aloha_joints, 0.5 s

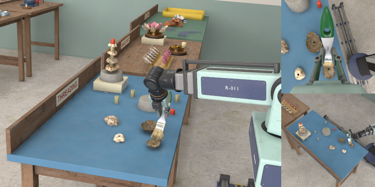R joints 25 80 22 22 -36 -74 -96, 472 -342 114, -11 -57 -82, -98 20 0, 19. Torso joints 696. Base. Camera 300 1162 730, 17 -93 -33, -98 -20 7
[0.443, 1.399, 0.022, 0.022, -0.624, -1.290, -1.672, 0.19, 0.696, 0.000, 0.000, 0.000]

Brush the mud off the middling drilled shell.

[0.371, 1.390, 0.018, 0.018, -0.635, -1.319, -1.602, 0.00, 0.696, 0.000, 0.000, 0.000]
